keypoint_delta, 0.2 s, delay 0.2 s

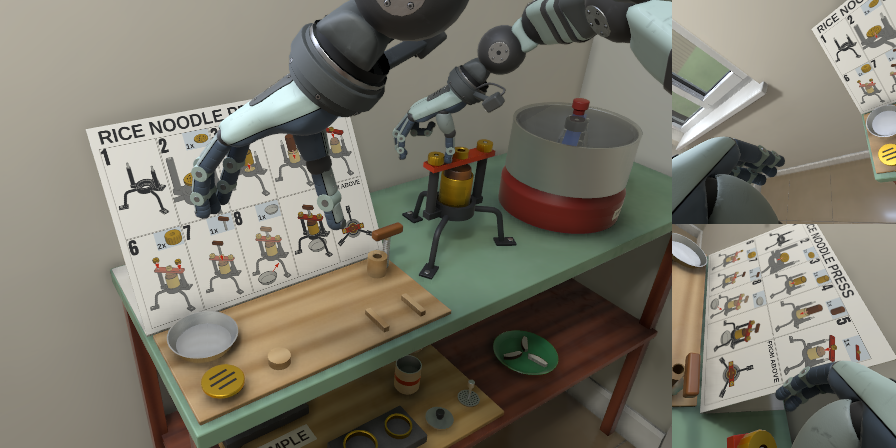R 153 400 891, 0 100 0, -97 0 24, 61, tips 12 0 104, 20 74 105, 5 73 105, -9 34 56. L -43 227 401, 0 100 0, 95 0 -32, 81, tips 13 10 103, 18 -89 104, 3 -89 105, -11 -90 102. Base. Camera 582, 1 52 86, 100 -2 0

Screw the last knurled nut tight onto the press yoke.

R499500500485500503516500495t504506500i500500500m500500500r500500500 L500500500 B500500500
